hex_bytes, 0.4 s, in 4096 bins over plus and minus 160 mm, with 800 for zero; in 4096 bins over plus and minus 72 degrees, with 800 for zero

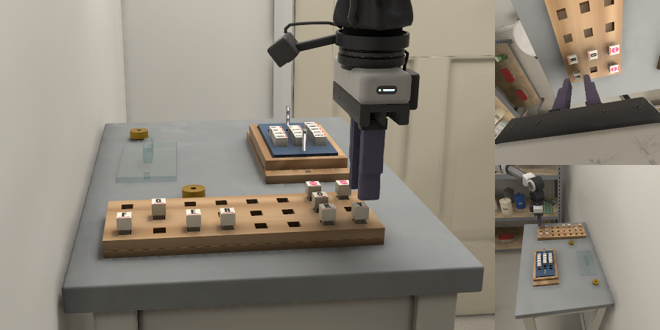R 118 247 730, -1 100 0, -12 0 99, 24. Base. Camera 1168, 0 30 95, 100 0 0

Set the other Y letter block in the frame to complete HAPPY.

7EF80B8A8800800800C81800800800
